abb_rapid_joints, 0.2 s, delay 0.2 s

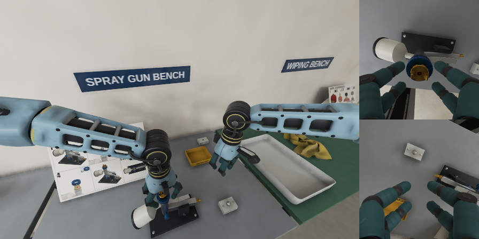R joints 129 48 -123 116 -69 77 111, 422 -185 238, 0 0 -100, -60 80 0, 24, tips 19 -20 131, 19 20 131, -19 20 131, -19 -20 131. L joints 126 20 -119 118 -65 63 15, 356 34 198, 0 0 -100, 38 -93 0, 43, tips 20 30 131, 19 -29 131, -19 -30 131, -19 29 130. Torso joints 763. Base. Camera 143 -7 634, 84 -6 -54, -7 -100 0
T_ROB_R: MoveAbsJ [128.8,47.6,-123.4,115.6,-68.5,77.3,111.3], vmax, fine, tool0;
T_ROB_R: g_MoveTo 23.8;
T_ROB_R: Set_thumb [18.6,-19.9,130.6];
T_ROB_R: Set_index [18.6,20.1,131.0];
T_ROB_R: Set_middle [-18.6,20.1,131.0];
T_ROB_R: Set_ring [-18.6,-20.1,130.9];
T_ROB_L: MoveAbsJ [125.8,20.0,-119.1,117.9,-64.7,63.0,15.1], vmax, fine, tool0;
T_ROB_L: g_MoveTo 43.4;
T_ROB_L: Set_thumb [20.0,30.4,130.8];
T_ROB_L: Set_index [18.6,-29.2,130.8];
T_ROB_L: Set_middle [-18.6,-29.5,130.5];
T_ROB_L: Set_ring [-18.6,29.1,130.4];
Set_torso [763.3];
Set_base [0.0,0.0,0.0];

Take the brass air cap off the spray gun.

T_ROB_R: g_MoveTo 23.7;
T_ROB_R: Set_thumb [18.6,-19.8,130.5];
T_ROB_R: Set_index [18.6,19.9,130.5];
T_ROB_R: Set_middle [-18.6,19.9,130.5];
T_ROB_R: Set_ring [-18.6,-19.9,130.5];
T_ROB_L: MoveAbsJ [125.6,20.4,-117.4,119.7,-65.1,63.8,10.1], vmax, fine, tool0;
T_ROB_L: g_MoveTo 44.9;
T_ROB_L: Set_thumb [18.7,30.7,131.5];
T_ROB_L: Set_index [18.6,-30.9,130.8];
T_ROB_L: Set_middle [-18.6,-31.4,130.5];
T_ROB_L: Set_ring [-18.6,30.8,131.2];
Set_base [-0.1,0.0,0.0];
